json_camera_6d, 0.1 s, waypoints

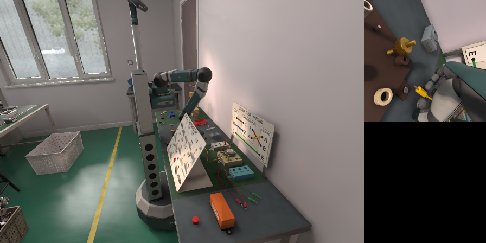R 132 170 1317, 5 100 -2, 100 -5 2, 12, tips 18 28 106, 17 66 108, 6 43 74. Base. Camera 1491, -4 -91 -40
{"arm": {"position": [0.132, 0.170, 1.317], "rotation": [-0.017, 0.020, 1.000, 0.999, -0.047, 0.018], "gripper": 0.012, "thumb": [0.018, 0.028, 0.106], "index": [0.017, 0.066, 0.108], "middle": [0.006, 0.043, 0.074]}, "base": [0.000, 0.000, 0.000]}

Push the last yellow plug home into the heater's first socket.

{"arm": {"position": [0.132, 0.173, 1.318], "rotation": [-0.016, 0.020, 1.000, 0.999, -0.047, 0.017], "gripper": 0.012, "thumb": [0.018, 0.028, 0.106], "index": [0.017, 0.066, 0.108], "middle": [0.006, 0.043, 0.074]}, "base": [0.000, 0.000, -0.001]}
